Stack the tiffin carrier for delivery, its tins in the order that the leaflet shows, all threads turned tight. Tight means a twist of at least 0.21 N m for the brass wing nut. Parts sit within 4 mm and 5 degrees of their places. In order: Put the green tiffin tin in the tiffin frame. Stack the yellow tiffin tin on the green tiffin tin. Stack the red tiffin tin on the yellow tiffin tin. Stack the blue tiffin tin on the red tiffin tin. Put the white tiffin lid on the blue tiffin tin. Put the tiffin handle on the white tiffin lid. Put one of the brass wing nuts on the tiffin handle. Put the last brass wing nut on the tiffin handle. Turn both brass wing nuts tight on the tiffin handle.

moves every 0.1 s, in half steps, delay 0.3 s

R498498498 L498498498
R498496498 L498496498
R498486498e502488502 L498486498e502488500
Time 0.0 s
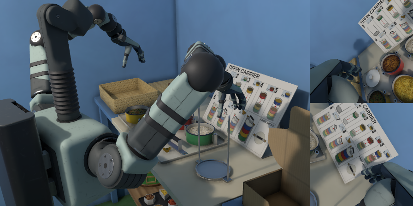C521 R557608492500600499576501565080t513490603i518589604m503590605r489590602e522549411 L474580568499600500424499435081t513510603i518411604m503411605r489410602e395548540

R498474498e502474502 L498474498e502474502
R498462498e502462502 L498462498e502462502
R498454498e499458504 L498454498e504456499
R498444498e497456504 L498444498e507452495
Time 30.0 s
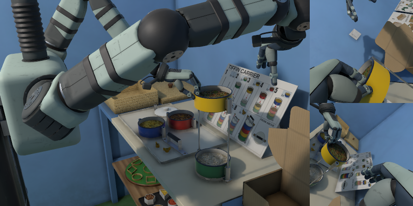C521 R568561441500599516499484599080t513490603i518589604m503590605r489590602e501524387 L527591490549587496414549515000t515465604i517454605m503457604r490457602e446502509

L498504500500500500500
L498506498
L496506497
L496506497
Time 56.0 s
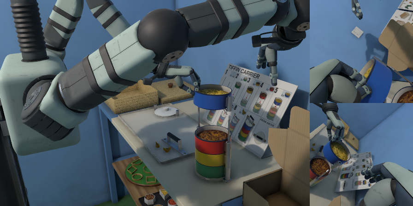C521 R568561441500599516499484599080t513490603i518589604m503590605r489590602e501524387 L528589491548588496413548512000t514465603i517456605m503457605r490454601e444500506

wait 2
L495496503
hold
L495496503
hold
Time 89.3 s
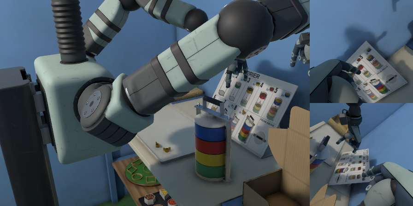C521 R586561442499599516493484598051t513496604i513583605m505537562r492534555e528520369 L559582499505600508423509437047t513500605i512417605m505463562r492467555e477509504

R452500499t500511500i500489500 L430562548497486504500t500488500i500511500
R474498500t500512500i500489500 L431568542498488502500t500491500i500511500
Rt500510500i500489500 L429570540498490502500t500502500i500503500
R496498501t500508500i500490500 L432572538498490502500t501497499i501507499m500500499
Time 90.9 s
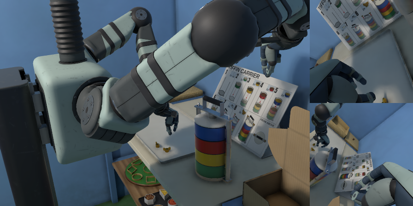C521 R568561441500599516498484599000t513532602i514546603m505536562r492534555e521520358 L507645529499600501443500418012t513478604i513443605m506464562r492466555e486539530

hold
hold
hold
hold
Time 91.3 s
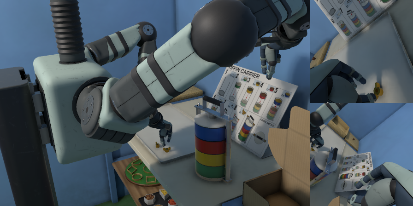C521 R568561442500599516498484599008t513525604i513554605m505537562r492534555e521520358 L503654530499600501445500417013t513479604i513443605m506464562r492466555e488546531

hold
L500498500
R498498502
hold
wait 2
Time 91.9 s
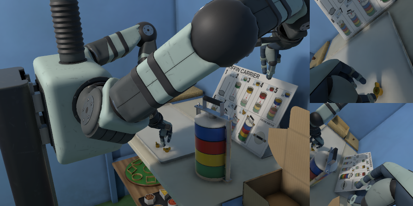C521 R568561442500599516498484599008t513525604i513554605m505537562r492534555e521520358 L503653530499600501445500417013t513479604i513443605m506464562r492466555e488546531

L498516500
L498530500
L498536502
L498530502
L498516500
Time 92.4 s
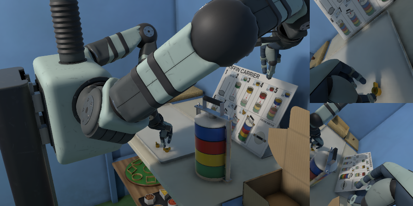C521 R568561442500599516498484599008t513525604i513554605m505537562r492534555e521520358 L503657530499600501445500417013t513479604i513443605m506464562r492466555e489549531

hold
hold
L498500500t500498500i500501500
L498502502t500495500i500505500
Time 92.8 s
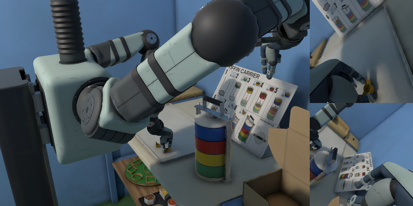C521 R568561442500599516498484599008t513525604i513554605m505537562r492534555e521520358 L503661530499600501445500417013t513479604i513443605m506464562r492466555e490553531

hold
L496498499t499495500i500505500
Lt500496500i501505500
L498498500t500496500i501505500
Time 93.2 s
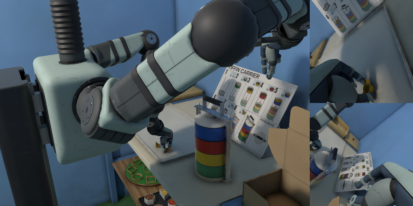C521 R568561442500599516498484599008t513525604i513554605m505537562r492534555e521520358 L503661530499600501445500417008t513475604i513446605m506464562r492466555e490553531

Lt500498499i500503499
Lt501493497i501507497m500500499r500500499
Lt502488496i502511496m500500497r500500497
Lt502487496i502511496
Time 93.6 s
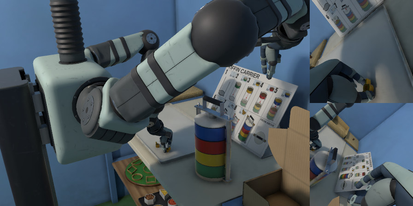C521 R568561442500599516498484599008t513525604i513554605m505537562r492534555e521520358 L503661530499600501445500417005t512473605i513448606m506464562r492466555e490553531

L498496500m500500497
L498474498m500500497r500500498
L499450494500502500500r500500498
L505428481500504500500m500500497r500500498
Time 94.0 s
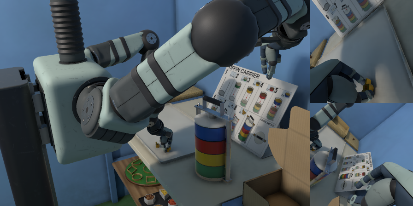C521 R568561442500599516498484599008t513525604i513554605m505537562r492534555e521520358 L503661530499600501445500417003t513472604i513449605m506463559r492466552e490553531

L512416463500506500500
L517408452500508500500m500500497r500500498
L520404446500510500500
L522404445500510500500e472420468
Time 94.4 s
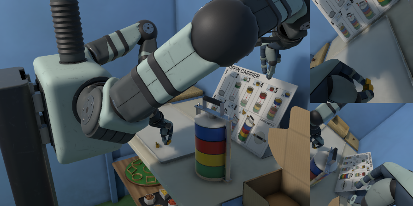C521 R568561442500599516498484599008t513525604i513554605m505537562r492534555e521520358 L505647526499600501443500418003t513472604i513449605m506463556r492466550e488540528

L522406445500510500500m500499498r500499498e466426471
L525410443500510500500e462430468
L529412442500510500500e460438468
R496498501500502500500 L536414437500510500500
